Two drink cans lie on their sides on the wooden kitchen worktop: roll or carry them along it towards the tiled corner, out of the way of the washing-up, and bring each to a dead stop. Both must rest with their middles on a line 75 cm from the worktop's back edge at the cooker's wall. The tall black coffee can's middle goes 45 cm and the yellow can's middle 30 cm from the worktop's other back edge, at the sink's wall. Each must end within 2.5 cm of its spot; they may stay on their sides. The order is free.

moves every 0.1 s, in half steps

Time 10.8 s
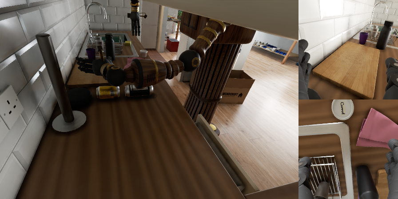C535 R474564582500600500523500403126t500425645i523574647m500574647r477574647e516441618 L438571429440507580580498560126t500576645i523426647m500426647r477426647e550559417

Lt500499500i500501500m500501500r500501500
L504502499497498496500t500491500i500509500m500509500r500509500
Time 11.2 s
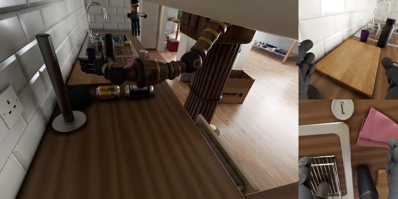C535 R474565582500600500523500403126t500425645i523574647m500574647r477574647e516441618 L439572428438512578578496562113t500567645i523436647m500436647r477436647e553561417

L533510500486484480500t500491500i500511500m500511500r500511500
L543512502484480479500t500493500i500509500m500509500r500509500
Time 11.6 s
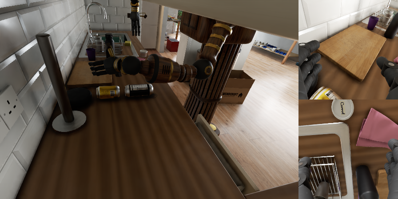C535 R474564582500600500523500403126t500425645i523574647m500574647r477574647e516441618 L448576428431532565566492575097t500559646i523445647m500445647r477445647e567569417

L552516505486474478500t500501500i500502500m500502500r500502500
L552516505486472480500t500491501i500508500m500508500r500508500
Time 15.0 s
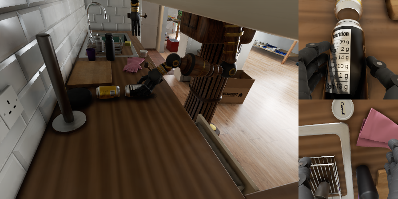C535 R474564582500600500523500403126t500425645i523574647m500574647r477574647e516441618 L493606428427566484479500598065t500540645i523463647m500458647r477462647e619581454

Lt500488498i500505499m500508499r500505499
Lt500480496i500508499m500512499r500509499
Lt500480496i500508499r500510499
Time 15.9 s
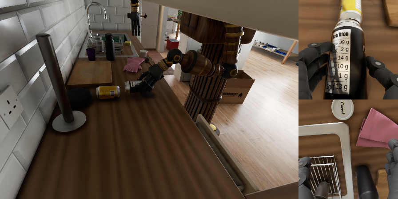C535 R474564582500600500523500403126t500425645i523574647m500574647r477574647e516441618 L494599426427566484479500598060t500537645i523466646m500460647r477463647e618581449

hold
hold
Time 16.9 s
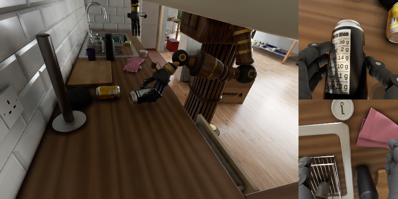C535 R474564581500600500523500403126t500425645i523574647m500574647r477574647e516441619 L502597398435566462452503588060t500537645i523466646m500460647r477463647e625573422

L533498402496468499500
L534500400496468499500
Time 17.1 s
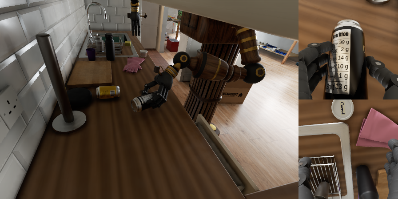C535 R474564582500600500523500403126t500425645i523574647m500574647r477574647e516441619 L506597386440566454442504581060t500537645i523466646m500460647r477463647e626567412

L535498402496470499500
L533498402496470499500
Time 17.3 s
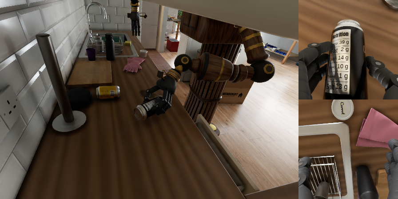C535 R474564582500600500523500403126t500425645i523574647m500574647r477574647e516441619 L510597375446565447433506574060t500537645i523466646m500460647r477463647e627561403

L532498400498468498500
L532498400498468498500
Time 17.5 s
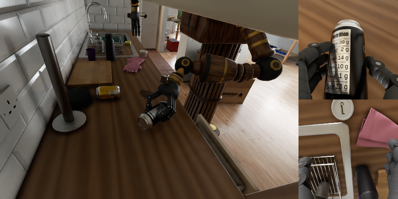C535 R474564581500600500523500403126t500425645i523574647m500574647r477574647e516441619 L514597364453565440425506565060t500537645i523466646m500460647r477463647e626555396

L533498402500470500500
L533500402500470500500
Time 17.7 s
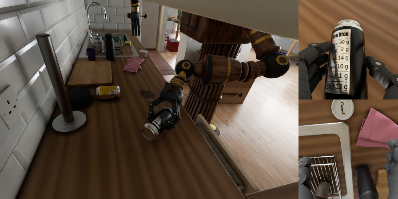C535 R474564582500600500523500403126t500425645i523574647m500574647r477574647e516441619 L517597352460565435418506557060t500537645i523466646m500460647r477463647e626549390

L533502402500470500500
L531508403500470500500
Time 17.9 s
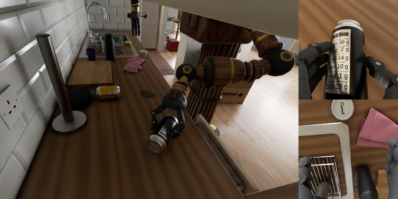C535 R474564581500600500523500403126t500425645i523574647m500574647r477574647e516441619 L521598341468565431412506547060t500537645i523466646m500460647r477463647e624544386

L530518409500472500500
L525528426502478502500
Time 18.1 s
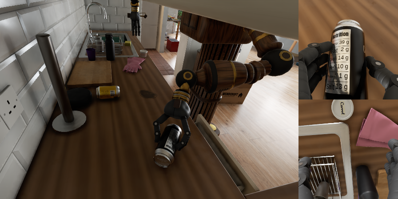C535 R474564581500600500523500403126t500425645i523574647m500574647r477574647e516441619 L524601331475566429407506538060t500537645i523466646m500460647r477463647e622544385

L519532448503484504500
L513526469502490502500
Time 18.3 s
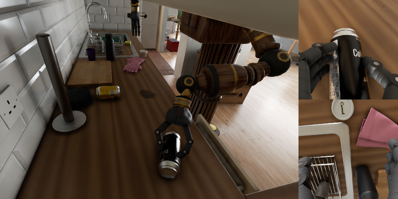C535 R474564582500600500523500403126t500425645i523574647m500574647r477574647e516441619 L525603326477565428406504533052t500533644i523474644m500464646r477462647e620545385

L509528484504494499500t500485497i500504500m500509499
L508528488t500495500i500499501m500504500r500505500
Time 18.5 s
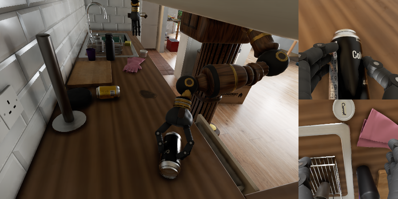C535 R475565583500600499523499403126t500425645i523574647m500574647r477574647e516441618 L525603326478566428405503532052t500533644i523475644m500464646r477462647e620546386

L506528491502498498500t500501500i500496501m500500501r500499500
L506528491t500502500i500494500m500498500r500498500
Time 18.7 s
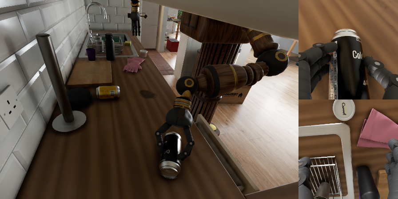C535 R474565583500600500523500403126t500425645i523574647m500574647r477574647e516441619 L526604325478565428405503531057t500536645i523471645m500462647r477461647e620546386

Lt500502500i500494500m500498500r500497500
Lt500501500i500496500m500498500r500495500
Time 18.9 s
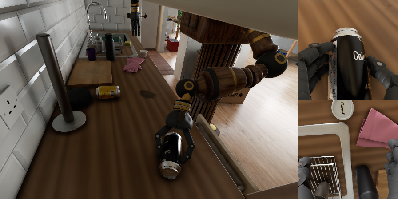C535 R474564581500600500523500403126t500425645i523574647m500574647r477574647e516441618 L526606324479566428405503531063t500540645i523467645m500460646r477460647e619547386

Lt500510500i500485501m500490500r500489500
Lt500511500i500483501m500488500r500492500
